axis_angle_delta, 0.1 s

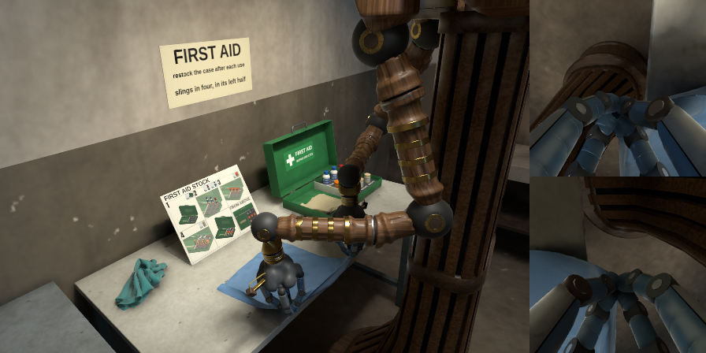R 192 70 893, -14 14 -98, -63 75 20, 0, tips 0 -10 181, 10 1 179, -1 10 180, -10 -1 178. L 234 430 892, -16 -10 -98, 78 59 -19, 0, tips 0 9 180, 11 2 181, 1 -10 179, -10 -2 178. Base. Camera -231 1122 1678, 56 -73 -40, -81 -59 -5

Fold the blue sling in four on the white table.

right position: -1.6 0.2 -1.6; rotation: -0.23 0.44 0.87 1.1; gripper: 0.0; thumb: 0.0 2.8 -1.9; index: -3.4 -0.1 -2.6; middle: 0.1 -3.7 -2.7; ring: 3.4 0.2 -2.5
left position: -1.6 0.2 -1.6; rotation: 0.34 0.04 -0.94 1.1; thumb: 0.0 -2.5 -1.7; index: -3.7 -0.2 -2.7; middle: -0.1 3.3 -2.5; ring: 3.2 0.2 -2.3
base: 0.0 0.0 0.0
